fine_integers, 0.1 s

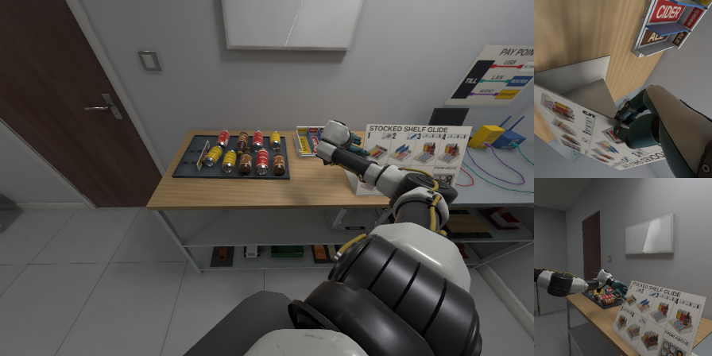R 263 -765 164, -72 -62 -30, 67 -54 -51, 0, tips 16 38 125, 24 52 126, 6 51 126, -10 43 56, -22 41 51. Base. Head -40 43. Camera 69 -60 602, 54 -47 -70, -64 -77 2
26303,-76469,16377,19831,14575,-18061,0,1553,3758,12453,2411,5170,12588,642,5139,12582,-994,4286,5595,-2169,4140,5101,0,0,0,-6982,7491

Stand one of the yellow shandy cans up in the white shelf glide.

26299,-76472,16393,19841,14572,-18036,345,1547,3457,12451,2462,5620,12634,637,5440,12587,-1006,4314,5577,-2131,4140,5099,-2,-5,-1,-6958,7493
